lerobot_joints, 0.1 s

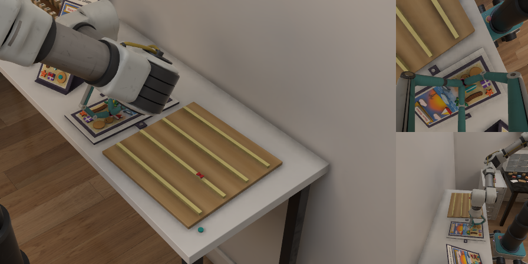R joints 50 7 -96 92 49 -83 -33, 407 129 11, 0 0 -100, -54 84 0, 4, tips 0 -5 167, 11 6 168, -6 3 168. Torso joints 532. Base. Camera -70 -912 925, 45 62 -65, 81 -59 0
{"j1.pos": 50.0, "j2.pos": 7.3, "j3.pos": -95.9, "j4.pos": 92.4, "j5.pos": 49.4, "j6.pos": -82.7, "j7.pos": -33.0, "grip.pos": 2, "thumb_x.pos": 0.0, "thumb_y.pos": -5.4, "thumb_z.pos": 167.3, "index_x.pos": 11.1, "index_y.pos": 6.3, "index_z.pos": 168.4, "middle_x.pos": -6.3, "middle_y.pos": 2.8, "middle_z.pos": 167.7, "t1.pos": 531.8, "forward.pos": 0.0, "left.pos": 0.0, "turn_left.pos": 0.0}

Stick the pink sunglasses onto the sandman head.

{"j1.pos": 49.5, "j2.pos": 7.0, "j3.pos": -95.8, "j4.pos": 91.5, "j5.pos": 49.1, "j6.pos": -82.2, "j7.pos": -32.3, "grip.pos": 0, "thumb_x.pos": 0.0, "thumb_y.pos": -3.8, "thumb_z.pos": 166.8, "index_x.pos": 7.9, "index_y.pos": 4.3, "index_z.pos": 166.8, "middle_x.pos": -3.5, "middle_y.pos": 2.2, "middle_z.pos": 166.3, "t1.pos": 531.8, "forward.pos": 0.0, "left.pos": -0.1, "turn_left.pos": 0.0}
